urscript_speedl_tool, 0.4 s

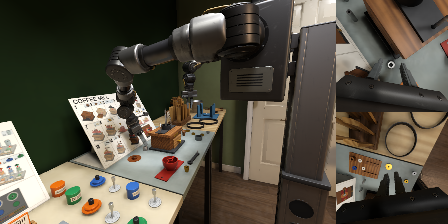R 155 195 1136, 0 100 0, 100 0 5, 15. L -143 328 813, 39 91 13, 31 0 -95, 47. Base. Camera 1227, -1 19 98, 100 4 0

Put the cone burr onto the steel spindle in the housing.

speedl(in_tool([0.000, 0.000, 0.000, 0.00, 0.00, 0.00]), a=5) # right
rq_move(221) # right
speedl(in_tool([-0.014, 0.000, 0.031, 0.00, 0.00, 0.00]), a=5) # left
rq_move(147) # left
set_base([0.000, 0.000, 0.000])
